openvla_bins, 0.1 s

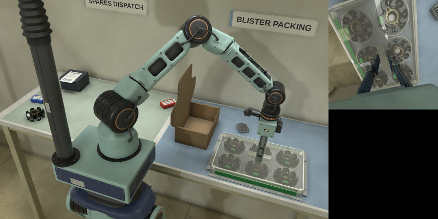R 380 176 1231, -2 83 56, 36 -52 78, 28. Base. Camera 897, 1 -83 -56

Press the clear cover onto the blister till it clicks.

128 123 125 128 128 128 126 128 128 128
